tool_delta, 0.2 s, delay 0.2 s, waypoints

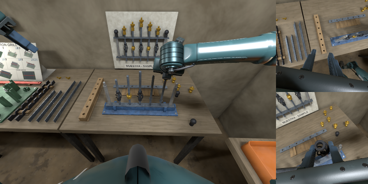R 136 277 428, 21 69 69, 96 -1 -28, 35. L -376 141 375, 19 90 39, 90 0 -44, 33. Base. Head 0 43. Camera 563, 0 69 73, 100 0 0

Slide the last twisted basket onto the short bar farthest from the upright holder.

R497499502500500500465 L500499500500500499500 B500500500
